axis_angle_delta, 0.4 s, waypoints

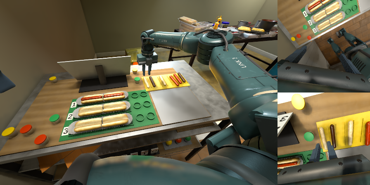R 604 -309 94, -2 0 -100, -19 -98 1, 23. L 351 140 374, 0 -1 -100, -80 -60 1, 110. Base. Head -24 44. Camera 104 -33 476, 66 -29 -70, -41 -91 0

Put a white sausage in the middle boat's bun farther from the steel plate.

right position: 0.0 -0.1 -3.7; rotation: 0.13 -0.81 0.57 0.2
left position: 0.0 0.1 -0.1; rotation: 0.78 -0.54 0.33 0.8
base: 0.0 0.0 0.0
